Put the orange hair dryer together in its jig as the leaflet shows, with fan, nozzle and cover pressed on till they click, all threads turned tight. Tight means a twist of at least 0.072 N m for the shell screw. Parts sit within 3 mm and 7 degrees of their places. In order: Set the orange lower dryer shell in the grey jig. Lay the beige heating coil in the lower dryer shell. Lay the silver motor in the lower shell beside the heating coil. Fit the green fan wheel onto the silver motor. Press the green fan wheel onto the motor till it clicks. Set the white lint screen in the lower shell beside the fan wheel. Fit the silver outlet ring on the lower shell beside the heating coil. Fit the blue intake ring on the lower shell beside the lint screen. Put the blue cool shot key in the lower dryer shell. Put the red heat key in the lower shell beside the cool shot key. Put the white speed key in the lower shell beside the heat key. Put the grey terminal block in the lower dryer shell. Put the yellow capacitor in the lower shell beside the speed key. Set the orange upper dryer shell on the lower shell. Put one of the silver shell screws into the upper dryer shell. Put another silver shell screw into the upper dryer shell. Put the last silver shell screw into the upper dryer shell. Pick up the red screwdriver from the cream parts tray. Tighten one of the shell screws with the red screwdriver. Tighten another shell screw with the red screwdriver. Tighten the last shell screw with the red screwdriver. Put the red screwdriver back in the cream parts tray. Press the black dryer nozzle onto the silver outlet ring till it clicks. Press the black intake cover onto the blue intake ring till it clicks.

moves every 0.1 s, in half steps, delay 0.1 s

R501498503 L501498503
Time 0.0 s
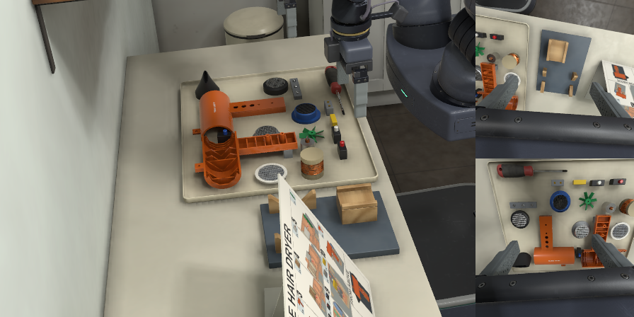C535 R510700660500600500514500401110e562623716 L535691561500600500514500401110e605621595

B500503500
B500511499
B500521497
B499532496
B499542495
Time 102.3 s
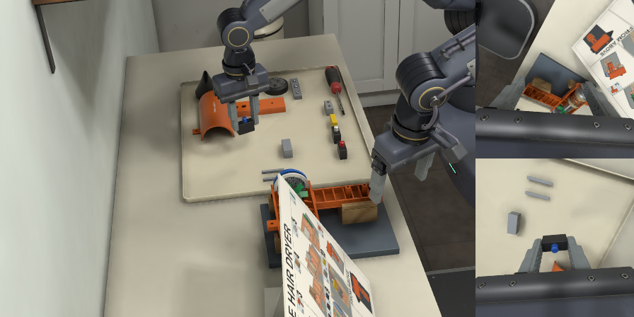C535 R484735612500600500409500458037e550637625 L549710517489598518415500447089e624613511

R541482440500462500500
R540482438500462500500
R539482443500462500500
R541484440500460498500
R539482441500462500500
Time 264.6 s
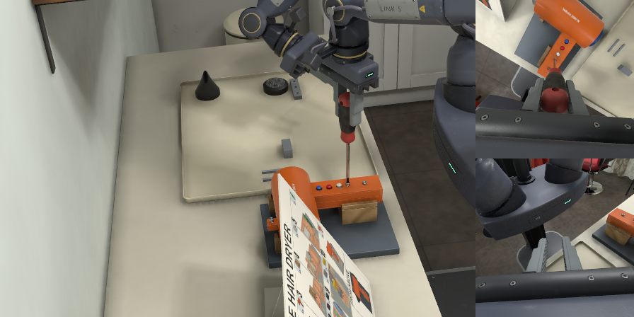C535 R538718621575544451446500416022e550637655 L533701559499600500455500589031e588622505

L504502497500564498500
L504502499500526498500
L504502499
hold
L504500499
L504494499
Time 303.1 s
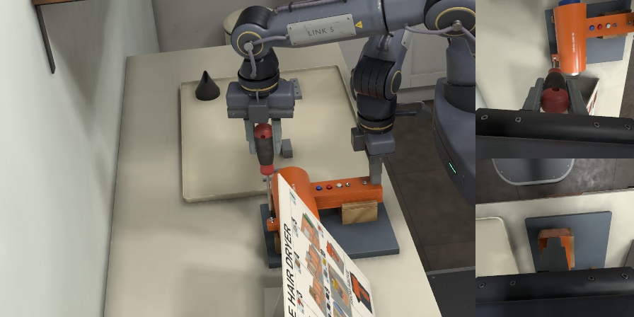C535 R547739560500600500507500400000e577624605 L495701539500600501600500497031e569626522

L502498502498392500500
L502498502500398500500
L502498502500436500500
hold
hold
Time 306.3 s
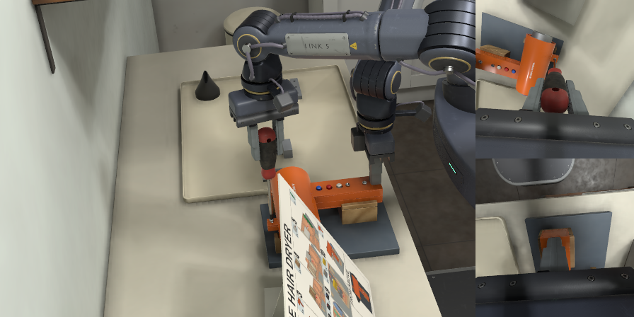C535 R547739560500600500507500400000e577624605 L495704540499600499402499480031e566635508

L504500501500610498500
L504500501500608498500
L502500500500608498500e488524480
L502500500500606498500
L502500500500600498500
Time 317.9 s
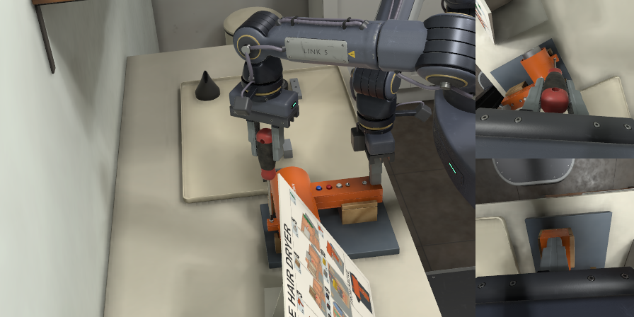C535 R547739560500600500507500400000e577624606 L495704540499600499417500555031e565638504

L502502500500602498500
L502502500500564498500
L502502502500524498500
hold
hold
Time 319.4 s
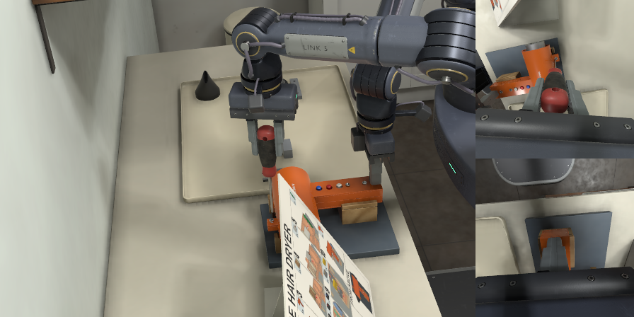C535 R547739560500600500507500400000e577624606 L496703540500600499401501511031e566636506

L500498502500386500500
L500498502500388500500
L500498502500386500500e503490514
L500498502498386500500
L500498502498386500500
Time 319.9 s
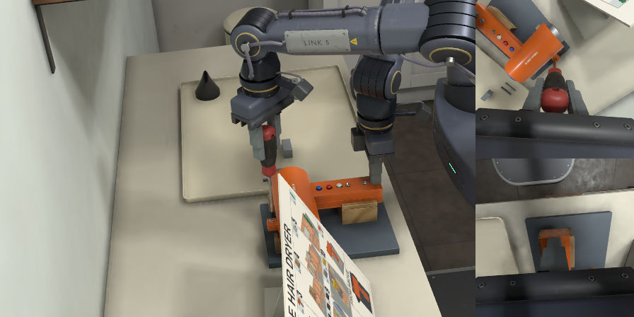C535 R547739560500600500507500400000e577624605 L495703540501600500439501420031e567633511

L500498502500388500500
L500498502500388502500
L500498502500388500500
L500498500500390500500e501494514
L500498500500386500500
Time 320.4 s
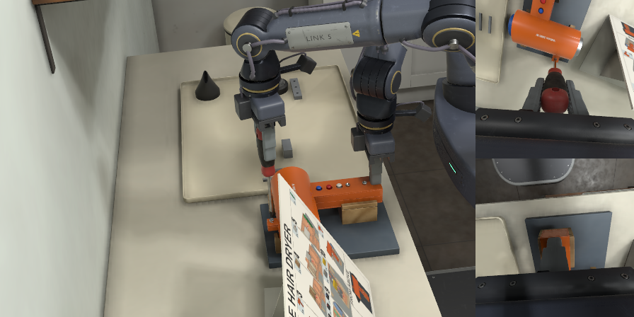C535 R547739560500600500507500400000e577624605 L495703540501600500538500407031e568629516

L502498500500386500500
L502498502500388500500
L502498500500388500500
L502498500500392500500
L502500500498418500500
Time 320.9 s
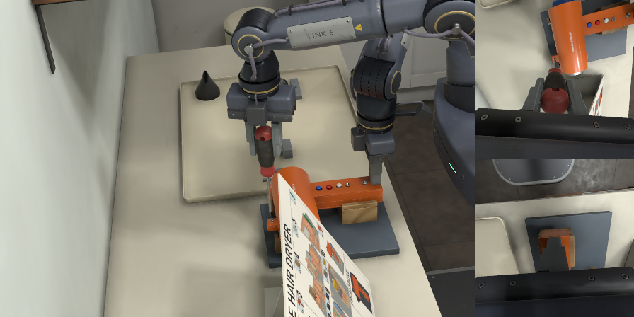C535 R547739560500600500507500400000e577624605 L495703540500600501599500486031e569627521

L502502502498448500500
L502506502500476500500
L502508502500500502500
L502506502500542500500e495508485
L501502504500582500500
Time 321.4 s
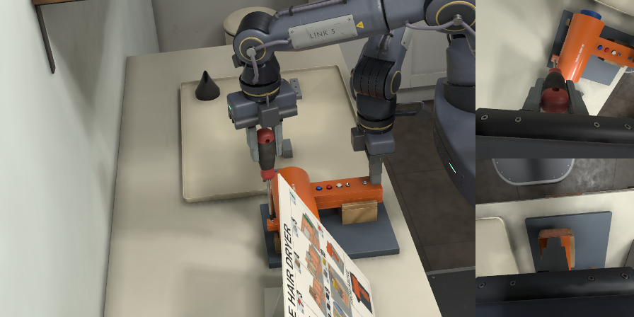C535 R547739560500600500507500400000e577624605 L495704539500600500596500528031e570626524

L501502504500604500500
L503502504502608500500
L503502504502608500500
L503502504502608500500
L503502505502608500500
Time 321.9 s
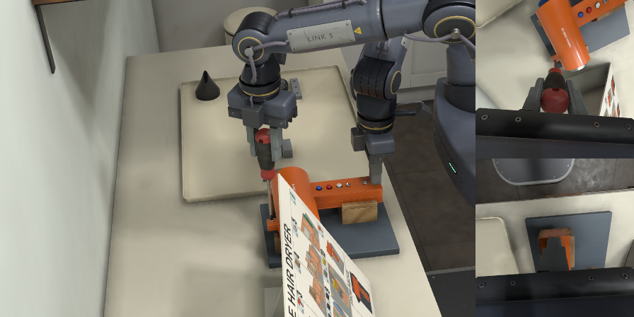C535 R547739560500600500507500400000e577624605 L495704539500600500583500444031e569628519

L503502505502608500500e491516475
L503502505502608500500
L503502504502608500500
L505502503502608498500
L505502503502608498500
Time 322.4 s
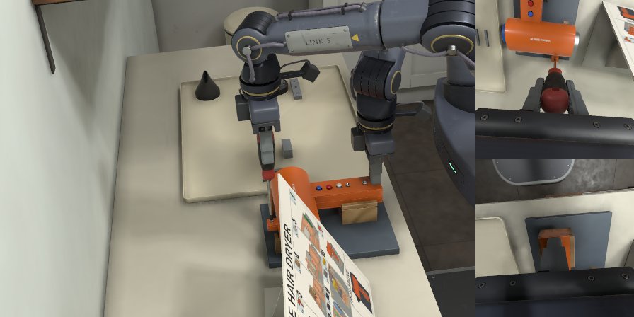C535 R547739560500600500507500400000e577624605 L495704540500600500500500400031e567631514

L505502503502610498500
L505502503502610498500
L507502503502610498500e493520477
L507502503500610498500
L504502501502606498500
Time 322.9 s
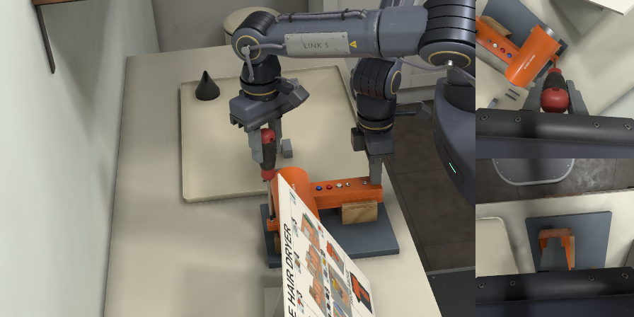C535 R547739560500600500507500400000e577624605 L495704540500600499416499445031e566634509

L504502501502608498500
L504502501500608498500
L504502501500610498500
L504502499500610498500e489524478
L504502499500608498500
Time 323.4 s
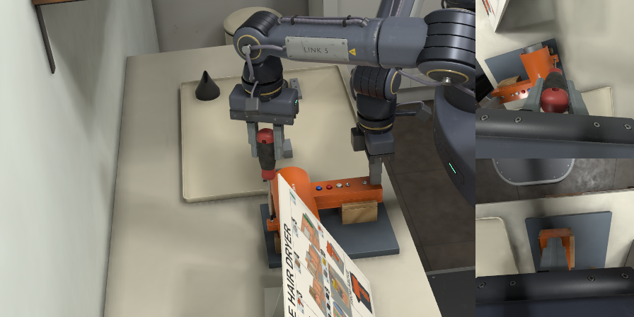C535 R547739560500600500507500400000e577624606 L495704540499600499408499539031e565637505

L502502500500608498500
L502502500500600498500
L502502500500562498500
L504502499500524498500
hold
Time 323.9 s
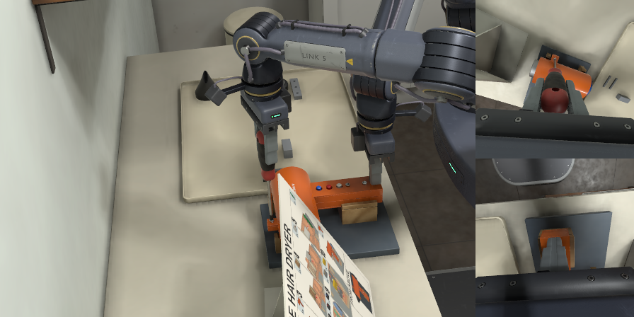C535 R547739560500600500507500400000e577624605 L495704539499600500468500595031e564642501

hold
L502494502
L502486502500494498500
L504486501500456498500
L505492503500412500500
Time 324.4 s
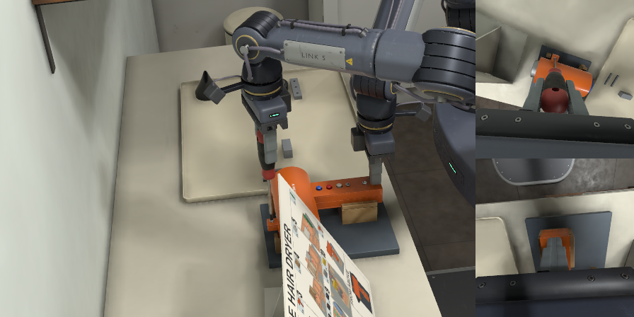C535 R547739560500600500507500400000e577624605 L495703539500600500469500595031e564642501

L503496504498390500500e505486513
L501498504500386500500
L501498504500390500500
L503498504500388500500
L503498504500386500500
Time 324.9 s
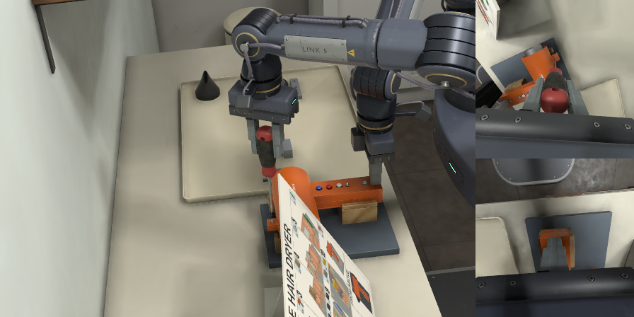C535 R547739560500600500507500400000e577624605 L496703539500600500405500532031e565637505

L501498504500386500500
L500498502498386500500e501490516
L500498502498386500500
L500498502500388500500
L501498504500388500500
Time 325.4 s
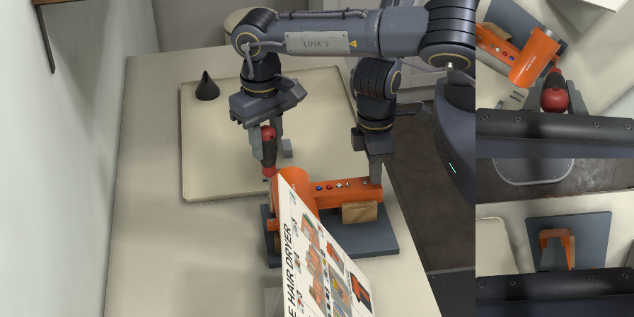C535 R547739560500600500507500400000e577624605 L495703540501600499425500434031e567633510

L500498502500388500500
L500498502500388500500
L500496500500386500500e503492514
L500498502500388500500
L500498500500388500500
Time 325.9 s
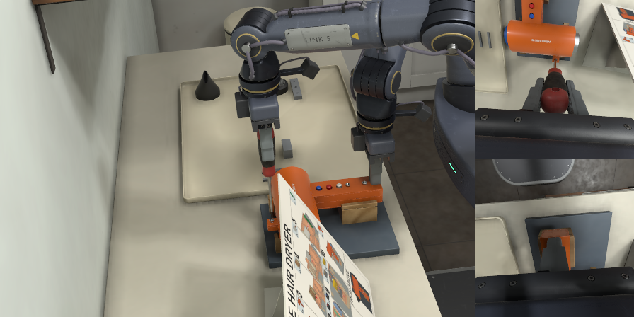C535 R547739560500600500507500400000e577624605 L495703540501600500518500402031e568630515

L500498502500390500500
L500498500498388500500
L502498500498386500500
L502498500500388502500
L502498500500390502500e505494513
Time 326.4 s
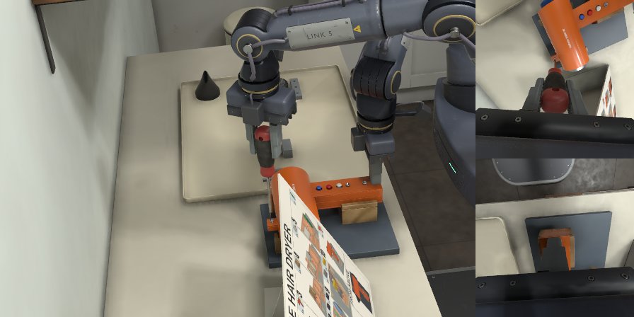C535 R547739560500600500507500400000e577624605 L495703540500600500594500465031e569627520

L502500502500418500500
L502504502500448500500
L502506502500474500500
L502508502500498500500
L502506502500542500500
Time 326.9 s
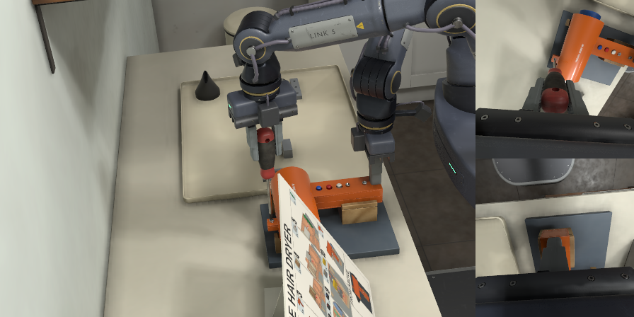C535 R547739560500600500507500400000e577624606 L495704539499600501596500529031e570626523

L501502504500584500500
L501502504500604500500
L501502504502606500500
L503502504502608500500
L503502504502608500500
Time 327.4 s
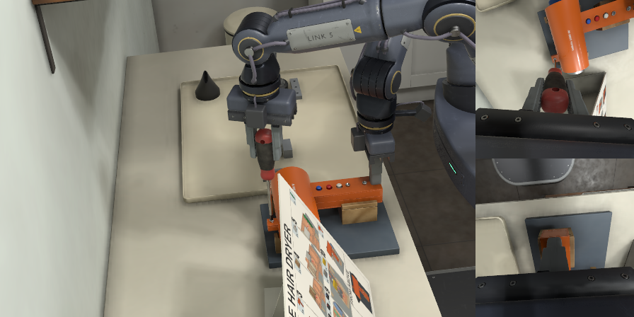C535 R547739560500600500507500400000e577624605 L495704539500600500592500461031e568628520

L503502505502606500500e493514475
L503502505502608500500
L505502505502610500500
L505502503502610500500
L505502503502608498500
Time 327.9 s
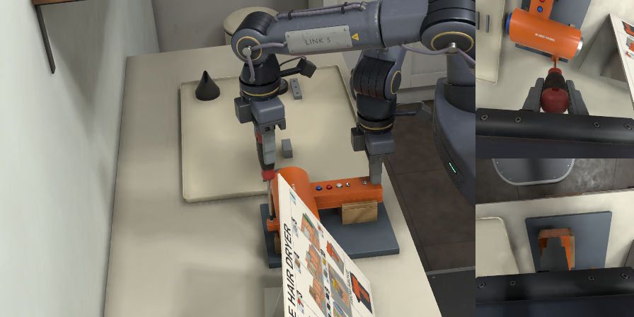C535 R547739560500600500507500400000e577624605 L495704540500600499519499402031e568630515

L505502503502608498500
L505502503502610498500e491520477
L505502503502608498500
L505502503502608498500
L505502503502608498500
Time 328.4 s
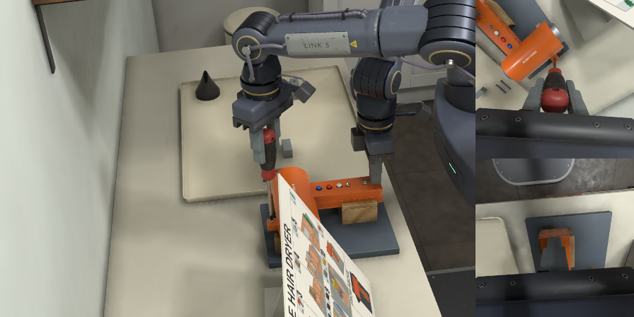C535 R547739560500600500507500400000e577624606 L495704540500600499429499429031e566634510

L504502501502610498500
L504502501502610498500
L504502501500608498500e491522477
L504502501500608498500
L504502499500608498500
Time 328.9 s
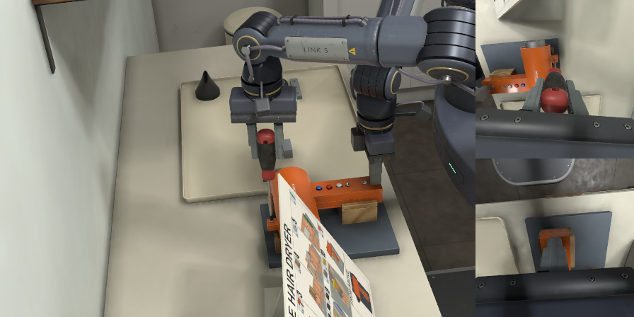C535 R547739560500600500507500400000e577624605 L495704540499600499402499520031e565637505

L504502499500608498500
L504502499500606498500
L502502500500602498500
L502502500500564498500
hold
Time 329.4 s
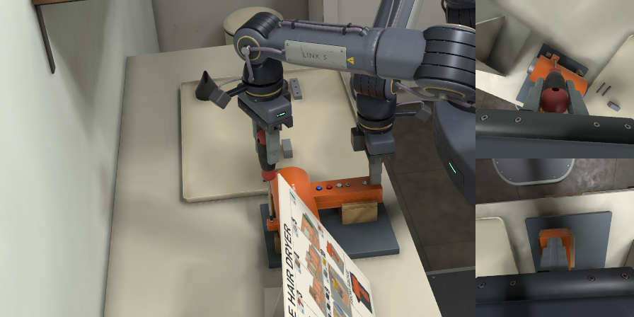C535 R547739560500600500507500400000e577624605 L495704539499600500460500592031e564641501

hold
hold
L504494501
L504486501500494498500
L504486501500456498500e499496506
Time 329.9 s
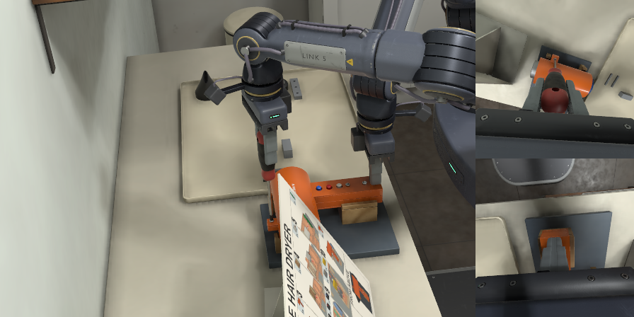C535 R547739560500600500507500400000e577624605 L495704539499600500470500595031e564642501

L502492502500412500500e500492510
L501498504500392500500
L501498504500388500500
L503498504500390500500
L503498504498388500500
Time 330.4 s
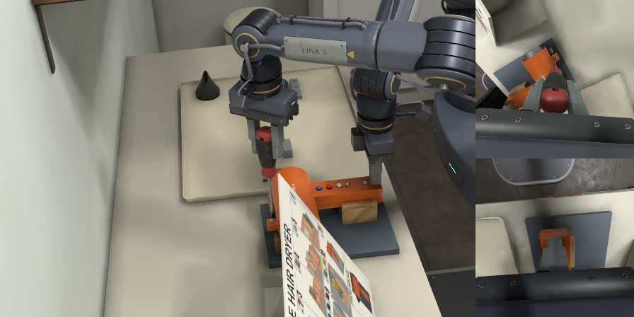C535 R547739560500600500507500400000e577624605 L496703540500600500409500542031e565639504

L501498504498386500500
L501498504500388500500e501490514
L500496502500388500500
L500498502500386500500
L501498504500388500500
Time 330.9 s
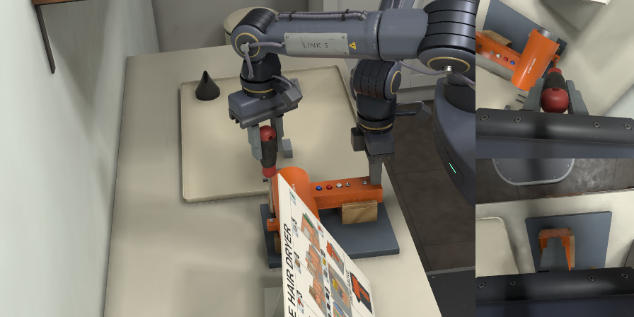C535 R547739560500600500507500400000e577624605 L495703540501600500418500443031e566634509

L500498502500388500500
L500498502500386500500
L500498502500386500500e503492514
L500496502500386500500
L500498500500384500500
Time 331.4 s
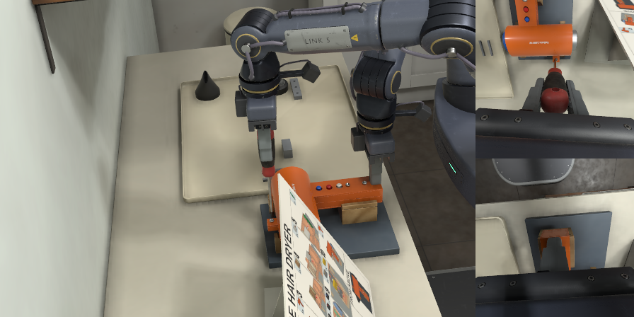C535 R547739560500600500507500400000e577624605 L495703540501600501508501400031e567631513

L500498500498388500500
L502498500498388500500
L502498500500388500500
L502498500500386500500
L500498502500386500500e503494516
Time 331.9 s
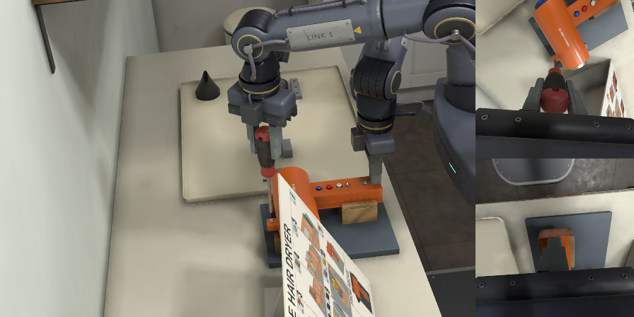C535 R547739560500600500507500400000e577624605 L495703540500600501590500456031e569628519

L502498502500392502500
L502500500500418500500
L502502502500450500500
L502508502498474500500
L502508502498498500500
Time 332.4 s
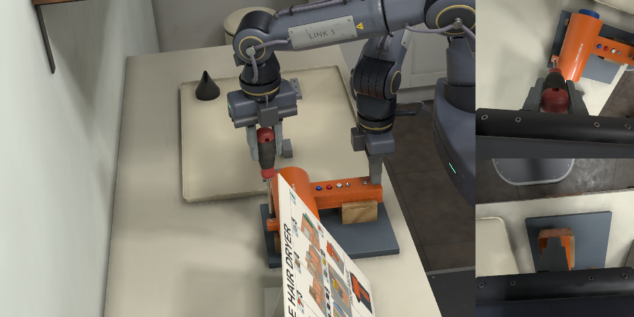C535 R547739560500600500507500400000e577624605 L495704539500600501596500528031e569626523

L502504502500544500500
L500502502502584500500
L501502504502602500500
L501502504500608500500
L503502504502610500500e493514475
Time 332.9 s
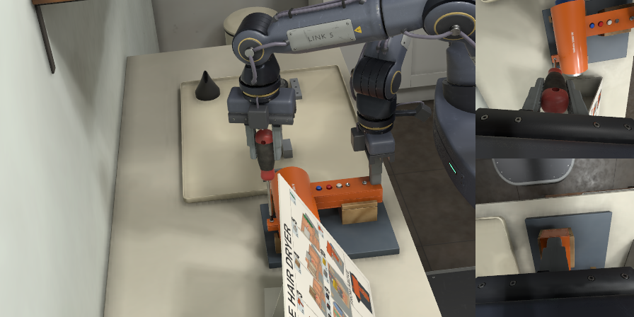C535 R547739560500600500507500400000e577624605 L495704539500600500596500471031e569627521

L503502504502608500500
L503502504502608500500
L503502505502610500500
L503502505502608500500
L505502505502608500500
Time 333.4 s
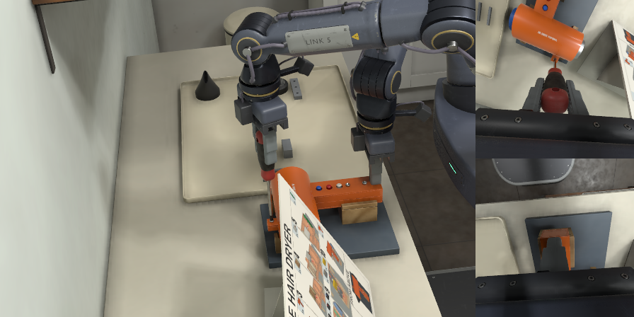C535 R547739560500600500507500400000e577624605 L495704540500600500529500404031e568630516

L505502505502608500500e493516475
L505502503502610498500
L505502503502610498500
L505502503502608498500
L505502503502608498500
